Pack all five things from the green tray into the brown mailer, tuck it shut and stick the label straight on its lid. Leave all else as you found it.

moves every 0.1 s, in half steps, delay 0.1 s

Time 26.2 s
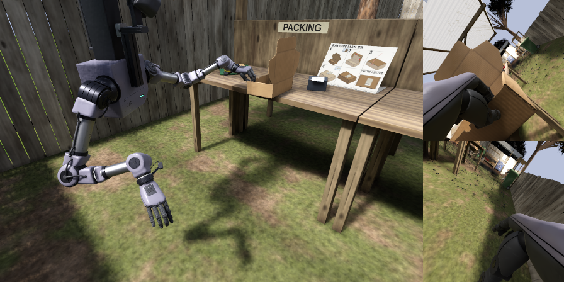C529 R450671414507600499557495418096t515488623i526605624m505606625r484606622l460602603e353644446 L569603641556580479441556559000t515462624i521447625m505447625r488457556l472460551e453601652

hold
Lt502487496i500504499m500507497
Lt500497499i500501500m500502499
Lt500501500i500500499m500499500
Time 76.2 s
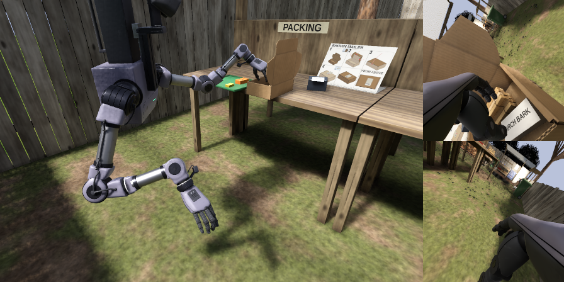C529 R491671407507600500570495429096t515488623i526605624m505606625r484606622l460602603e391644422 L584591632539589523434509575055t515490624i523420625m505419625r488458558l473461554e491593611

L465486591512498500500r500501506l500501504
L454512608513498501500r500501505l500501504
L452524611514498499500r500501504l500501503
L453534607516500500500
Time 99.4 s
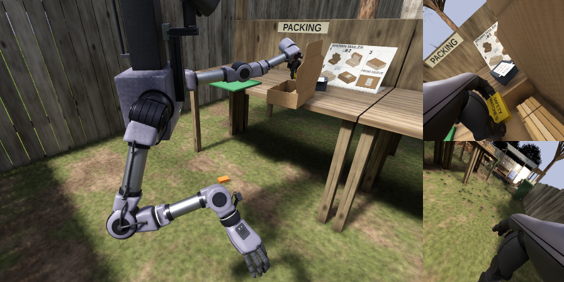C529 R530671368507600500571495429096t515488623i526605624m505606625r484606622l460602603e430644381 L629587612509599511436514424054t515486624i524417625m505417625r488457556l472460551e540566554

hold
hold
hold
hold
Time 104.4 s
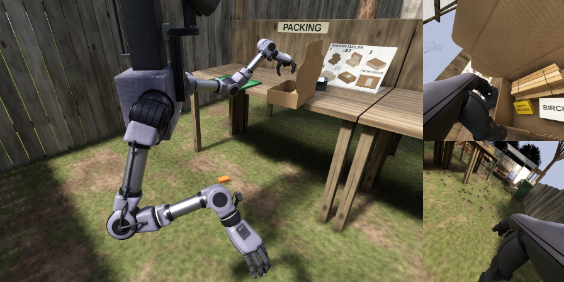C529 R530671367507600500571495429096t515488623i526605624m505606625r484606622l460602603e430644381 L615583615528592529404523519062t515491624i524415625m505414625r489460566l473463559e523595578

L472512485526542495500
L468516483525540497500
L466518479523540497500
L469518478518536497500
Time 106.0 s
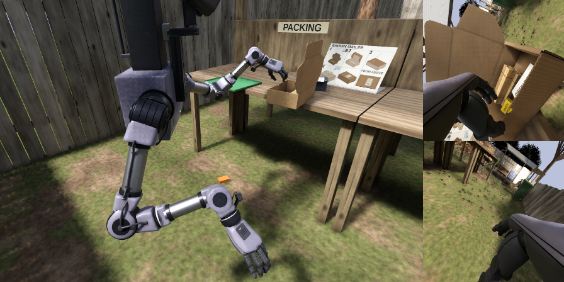C529 R530671367507600500571495429096t515488623i526605624m505606625r484606622l460602603e430644381 L606593610547581535427514566039t515480624i523426626m505426625r489460566l473463559e504604592

L507524507t500501500i500503500m500503500r500500501l500500501
L505524508i500501500m500500501r500500501l500500501
L505526508t500498500i500502500m500501500r500500501l500500501
L506524509t500500501m500501500
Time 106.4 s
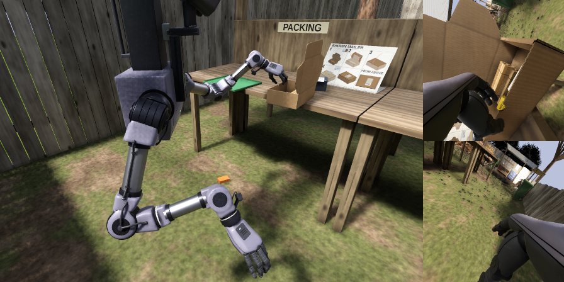C529 R530671367507600500571495429096t515488623i526605624m505606625r484606622l460602603e430644381 L607598611547581535427514566038t515480624i523427625m505426626r489460566l473463560e503605592

L507522507t500499500i500501500
L506522506t500495499i500503499m500504499r500500499l500500499
L504516505t500499500i500500501m500501500r500501500l500499500
Ll500500501
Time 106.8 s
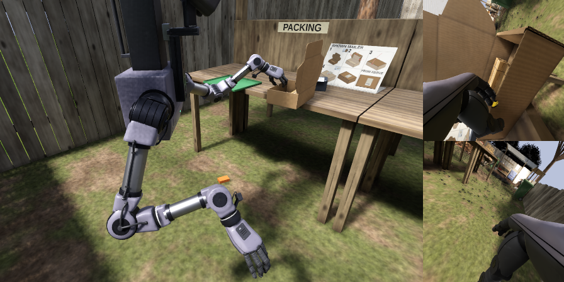C529 R531671367507600500571495429096t515488623i526605624m505606625r484606622l460602603e430644381 L608603613547581535427514566031t515476624i523430625m505430625r489460566l473462559e503606592

Lr500500501l500500501
Li500500499
Li500500499
Lt500496500i499506500m500503500
Lt500495500i500504500m500505500
Lt500495500i500505500m500505500
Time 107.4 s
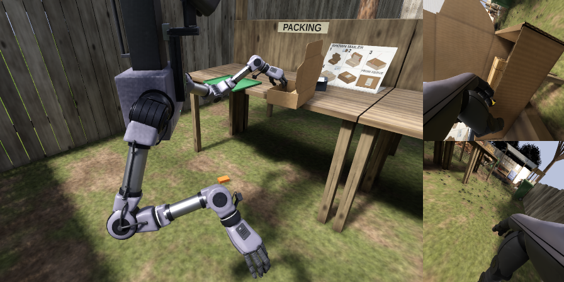C529 R530671367507600500571495429096t515488623i526605624m505606625r484606622l460602603e430644381 L608603613547581535427514566029t515476624i522432626m505431625r489460567l473462560e503606592

Lt500495500i499505500m500505500
Lt500496500m500505500
Lt500496500i499505500m500505500
Lt500496500i499506500m500505500
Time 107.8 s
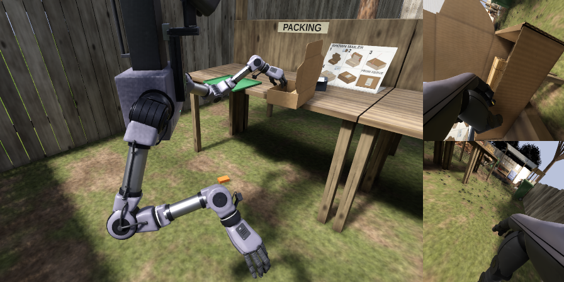C529 R530671367507600500571495429096t515488623i526605624m505606625r484606622l460602603e430644381 L608603613547581535427514566017t515470624i522437626m505437625r489460567l473462560e503606592

Lt500495500i499506500m500505500
Lt500495500i499506500m500505500
Lt500495500i499506500m500505500
Lt500495500i499506500m500505500
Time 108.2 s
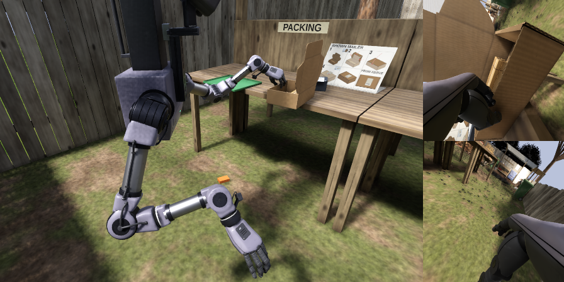C529 R530671367507600500571495429096t515488623i526605624m505606625r484606622l460602603e430644381 L608603613547581535427514566005t515464625i521444626m505444625r489460567l473462560e503606592

Lt500495500m500505500
L497500512t500494498i500505498m500503499r500500499l500500499
L493500535500498500500t502482492i499510495m500507495r500500497l500500497
L487498555500496500500t504472486i499515492m500512491
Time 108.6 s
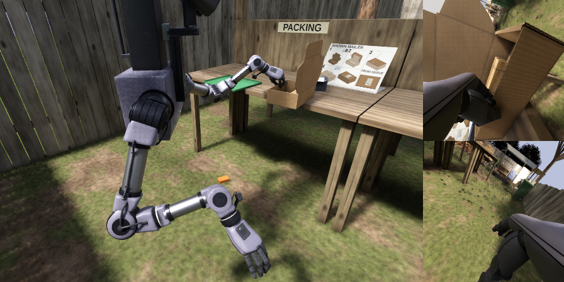C529 R531671367507600500571495429096t515488623i526605624m505606625r484606622l460602603e430644381 L608603615547581535426514566000t515461625i521448626m505446626r489460566l473462559e503605593

L483496567500494500500t504471485i499516492m500514491r500500497l500500497
L480496567500494500500t504472486r500500497
L480498567r500500497l500500498
L479498565r500500497l500500498
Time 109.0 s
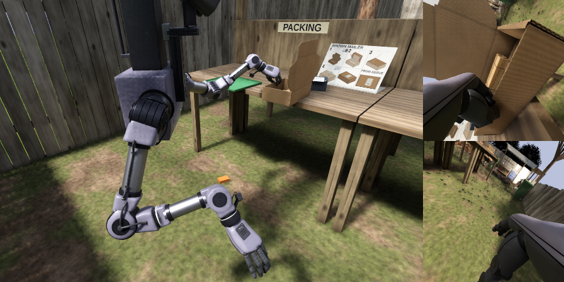C529 R530671367507600500571495429096t515488623i526605624m505606625r484606622l460602603e430644381 L604603629546581537424514564000t514460623i521448625m505446625r489460562l473462556e500600597

L475498564t505473487r500500497l500500498
L472498565
L472498565r500499498l500499498
L470498561500502500500
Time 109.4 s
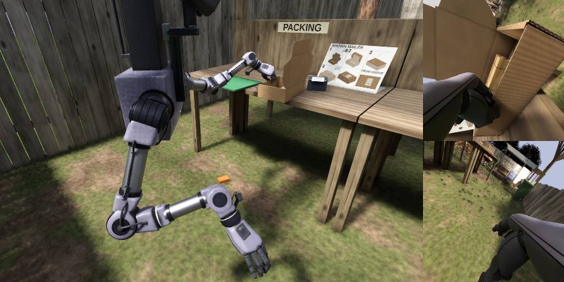C529 R530671367507600500571495429096t515488623i526605624m505606625r484606622l460602603e430644381 L599603643546581537424514563000t514460624i521448625m505446625r489460558l473462554e498594600

L463498557
L456498553r500499499l500499499
L452500552
L454500549
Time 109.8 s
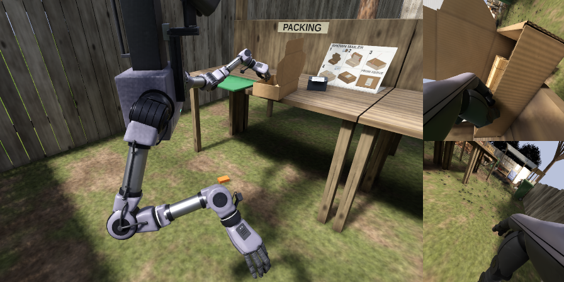C529 R530671367507600500571495429096t515488623i526605624m505606625r484606622l460602603e430644381 L591603655546581536425514564000t514460624i521448625m505446625r488458557l472461552e495589604

L460498543r500499499l500499499
L469498532
L486498515
hold
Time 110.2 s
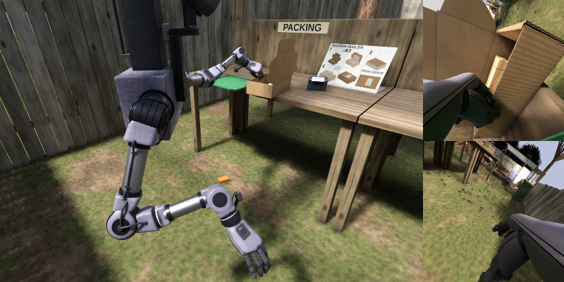C529 R530671367507600500571495429096t515488623i526605624m505606625r484606622l460602603e430644381 L583603663546581536425514564000t514460624i521448625m505447624r488457556l472460551e492586606

hold
hold
Lt503485495i499508497m500507497
Lt500499500i500500501m500501500
Lt500501500i500499500m500499500
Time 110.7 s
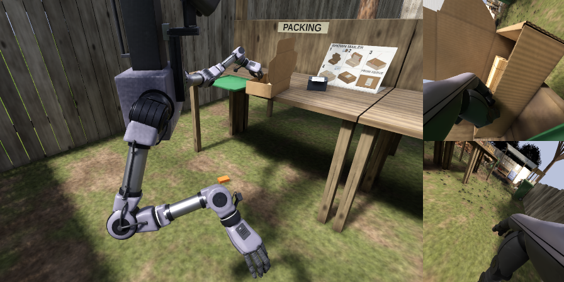C529 R530671367507600500571495429096t515488623i526605624m505606625r484606622l460602603e430644381 L583603663546581537425514564000t515460624i521448625m505446625r488457556l472460551e492586606

Li500500499
Lt500500499i500499499m500499499
Lt500499499i500495500m500498500
Lt500502499i501491500m500495500
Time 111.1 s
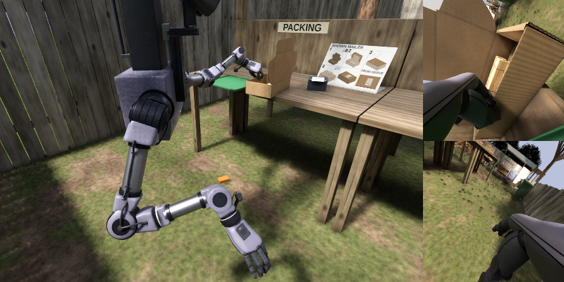C529 R530671367507600500571495429096t515488623i526605624m505606625r484606622l460602603e430644381 L584603663546581536425514564002t514464624i521449626m505445624r488457556l472460551e492586606

Lt500507499i501489497m500492500r500502505l500501504
Lt501512500i501485498m500489501r500501505l501503505
Lm500490501r500501505l501502506
Lr500501505l500501504
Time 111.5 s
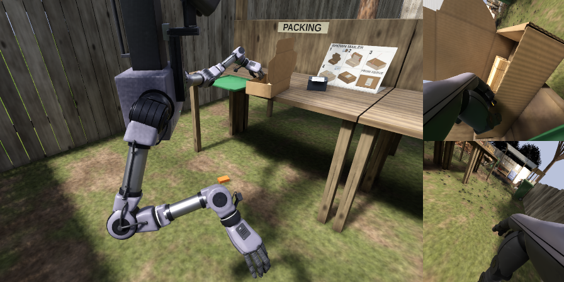C529 R530671367507600500571495429096t515488623i526605624m505606625r484606622l460602603e430644381 L584603663546581536425514564023t515473624i522435624m505435625r488459560l473462555e492586606

Lt500502501i500498501r500501505l500500503
L496486495l500500502
L490462489
L485442482502500501500
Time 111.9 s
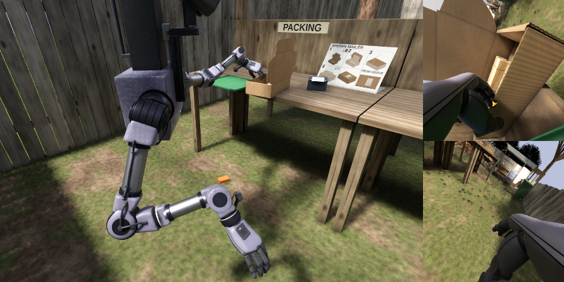C529 R531671367507600500571495429096t515488623i526605624m505606625r484606622l460602603e430644381 L583600662546581537425514564031t515476625i522431625m505430625r489460566l473462559e490585607

L485436475504498505500
L486440466513494513500
L488448455523486523500
L487452445529476525500
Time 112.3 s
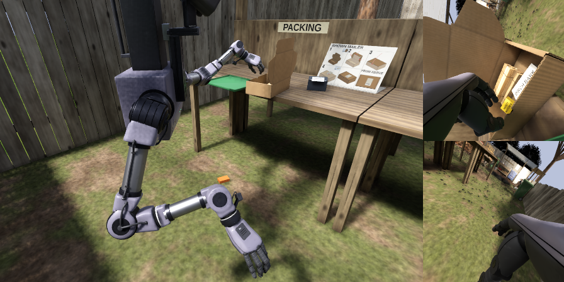C529 R530671367507600500571495429096t515488623i526605624m505606625r484606622l460602603e430644381 L579587657539581544422504562031t515476625i522431626m505430625r489460566l473462559e486584609

L486452438532468520500
L481454432533464511500
L480460425531460500500
L475468414525458490500
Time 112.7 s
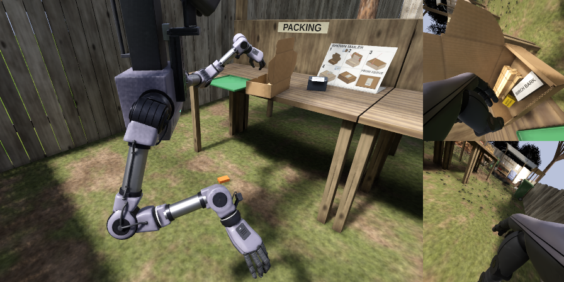C529 R531671367507600500571495429096t515488623i526605624m505606625r484606622l460602603e430644381 L575577644517570569410482540031t515476625i522431626m505430625r489460566l473462559e487590607

L474480404520460479500
L472502401513464471500
L472526396506468464500
L474554400494472464500
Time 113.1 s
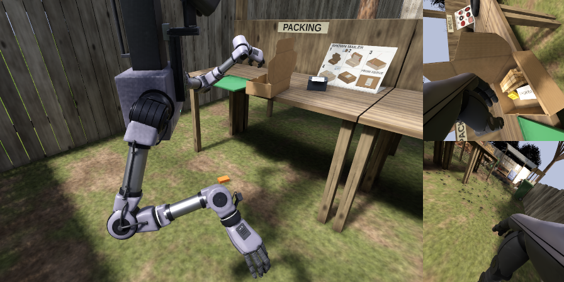C529 R531671367507600500571495429096t515488623i526605624m505606625r484606622l460602603e430644381 L568574624506559581401497510031t515476625i522431626m505430625r489460566l473462559e485600605

L479576412485478467500
L484594427479484473500
L489608444475488480500
L493616461471488487500
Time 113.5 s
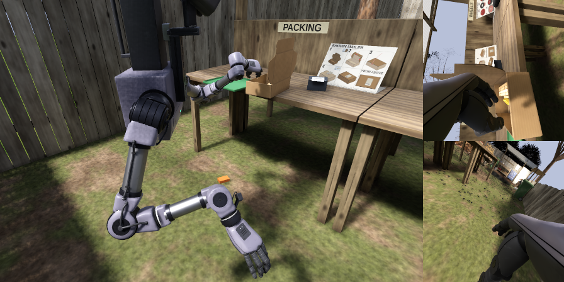C529 R531671367507600500571495429096t515488623i526605624m505606625r484606622l460602603e430644381 L564591606509566575402520495031t515476625i522431626m505430625r489460566l473462559e480616597

L496618472469490493500
L496620479472490497500
L495622485472490499500
L494620491473490502500
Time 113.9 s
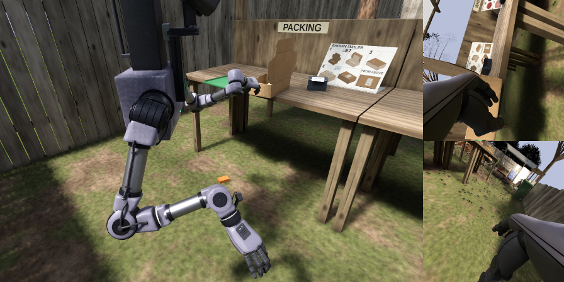C529 R530671367507600500571495429096t515488623i526605624m505606625r484606622l460602603e430644381 L562617600507580560404522482031t515476625i522431626m505430625r489460566l473462559e470627592

L491622495472488504500
L487622499474488505500
L483620501474488505500
L477618503476486504500
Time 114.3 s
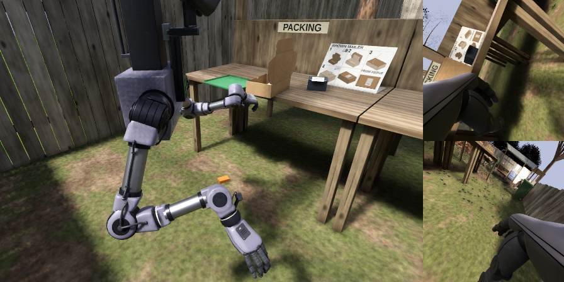C529 R531671367507600500571495429096t515488623i526605624m505606625r484606622l460602603e430644381 L560644598500590543406515470031t515476625i522431626m505430625r489460566l473462559e461632588

L474620505476484504500
L468618506475484506500
L464618509475484506500
L460614511478482505500
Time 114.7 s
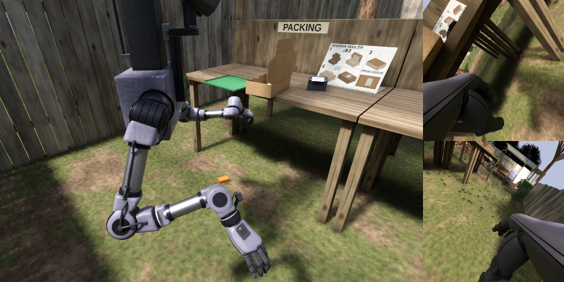C529 R530671367507600500571495429096t515488623i526605624m505606625r484606622l460602603e430644381 L553670599492596526410504457031t515476625i522431626m505430625r489460566l473462559e453635584

L456610511481480505500
L449612511481478505500
L443612512481478505500
L438608514481476505500
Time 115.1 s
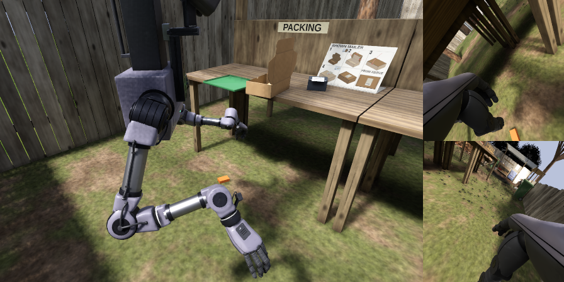C529 R530671367507600500571495429096t515488623i526605624m505606625r484606622l460602603e430644381 L543694601485598509417493444031t515476625i522431626m505430625r489460566l473462559e447638580

L434604516482476503500
L430600516485474502500
L424598517485472502500
L423592514485472502500
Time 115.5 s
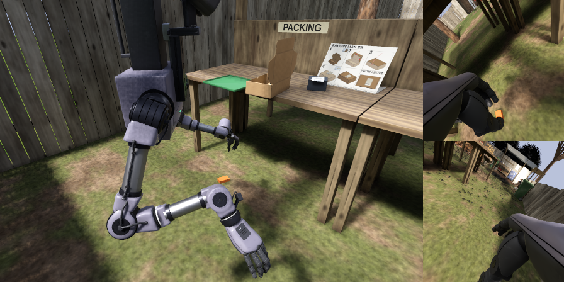C529 R530671367507600500571495429096t515488623i526605624m505606625r484606622l460602603e430644381 L528716604482598493430482431031t515476625i522431626m505430625r489460566l473462559e442639577

L417592517486472503500
L411588519489470503500
L408584516490468501500
L408576516491468499500
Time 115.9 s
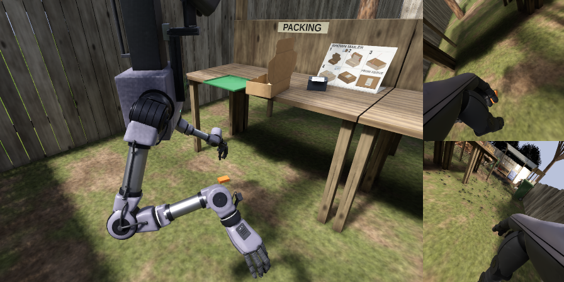C529 R530671367507600500571495429096t515488623i526605624m505606625r484606622l460602603e430644381 L510736607483596479447473420031t515476625i522431626m505430625r489460566l473462559e438641573

L402574518493466500500
L410562518495470501500
L429546513496476500500
L459526506497486501500
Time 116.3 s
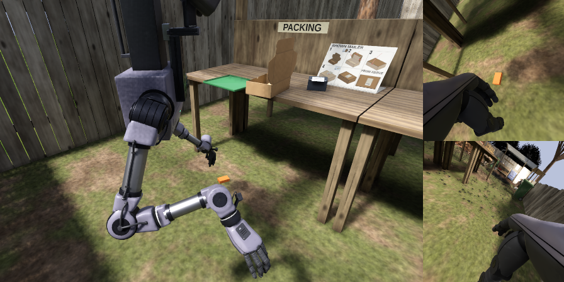C529 R530671367507600500571495429096t515488623i526605624m505606625r484606622l460602603e430644381 L491750610489595471466469411031t515476625i522431626m505430625r489460566l473462559e436642570

hold
hold
L502500501
L499500502
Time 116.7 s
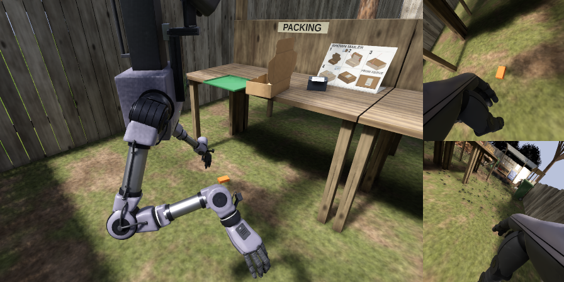C529 R531671367507600500571495429096t515488623i526605624m505606625r484606622l460602603e430644381 L487753611490595469470468410031t515476625i522431626m505430625r489460566l473462559e436642570

Lt504498500i500496500
Lt527486497i502478500m500488503r500501507l500500502
Lt547466485i505454493m500457502r500492534l501501514
Lt545448469i507438476m500439492r497450553l496478540
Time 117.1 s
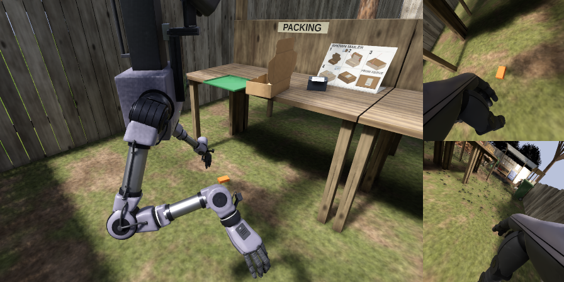C529 R530671367507600500571495429096t515488623i526605624m505606625r484606622l460602603e430644381 L487753611490595469470468410035t534468624i524416626m505422628r489461571l473463561e436642570

Lt519441458i505456476m500440478r492406529l487434536
Lt494454465i503477483r492408494l483420509
Li501493493r495447477
Li501495494m500491492l496480487
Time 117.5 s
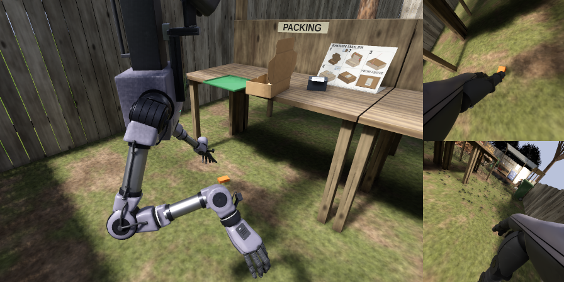C529 R530671367507600500571495429096t515488623i526605624m505606625r484606622l460602603e430644381 L487753611490595469470468410031t564403578i530360601m505354609r481364606l459391597e436642570

Lt494496498m500494494r500496495l498492493
Lt496497499m500496495l499495495 E508504
E530515
Lm500499499l500499498 E564531
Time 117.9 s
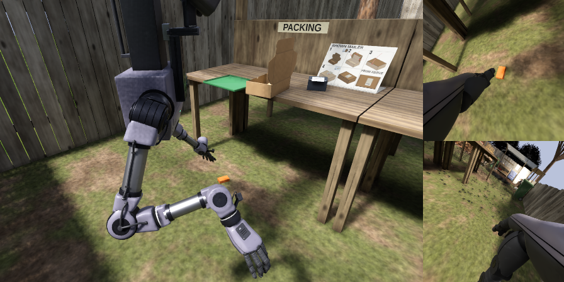C529 R530671367507600500571495429096t515488623i526605624m505606625r484606622l460602603e430644381 L487753611490595469470468410028t556397575i530360601m505347602r480356598l456379587e436642570

Li500501500 E597547
Li500497496l500498498 E620559
E627562
Ll500498497 E618557
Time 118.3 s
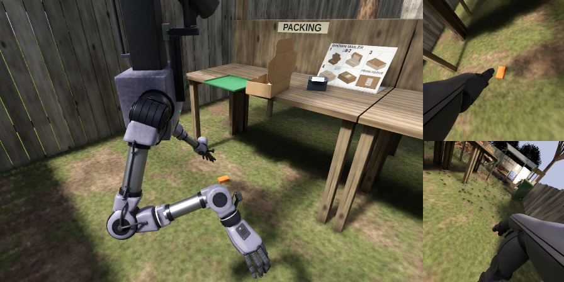C529 R530671367507600500571495429096t515488623i526605624m505606625r484606622l460602603e430644381 L487753611490595469470468410028t556396575i530361602m505347602r480356598l456379587e436642570

E594546
E557528
Li500501500
Li500497496l500498498
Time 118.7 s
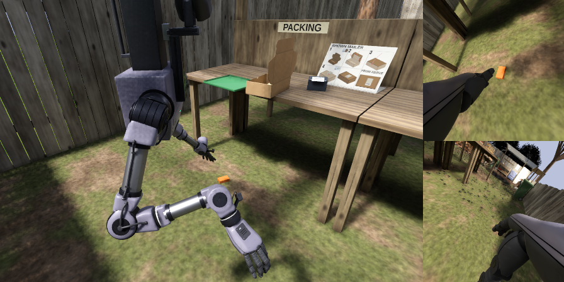C529 R530671367507600500571495429096t515488623i526605624m505606625r484606622l460602603e430644381 L487753611490595469470468410028t556396575i530360601m505347602r480356598l456379587e436642570

hold
hold
Ll500498498
Li500501500
Li500497496 B499501499
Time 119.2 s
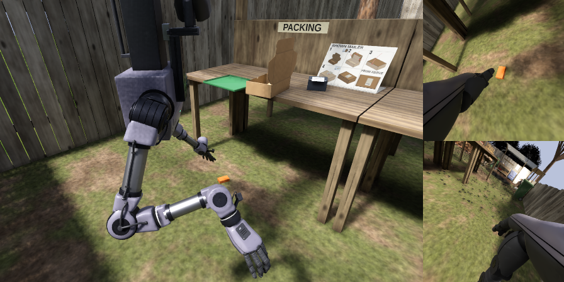C529 R530671367507600500571495429096t515488623i526605624m505606625r484606622l460602603e430644381 L487753611490595469470468410028t556396575i530360601m505347602r480356598l456377585e436642570

B495503495
B487508487
B477515478
Li500501500 B468521468
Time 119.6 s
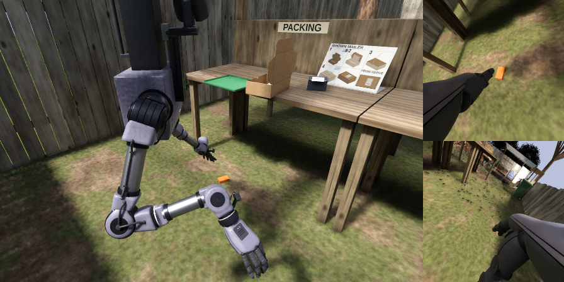C529 R525670367507600500569495428096t515488623i526605624m505606625r484606622l460602603e421644385 L489753611489595470468468411028t555396575i530359600m505347602r480356598l456377585e434642574

Li500497497 B461526461
B455530454
B449534449
Li500500499 B446537446
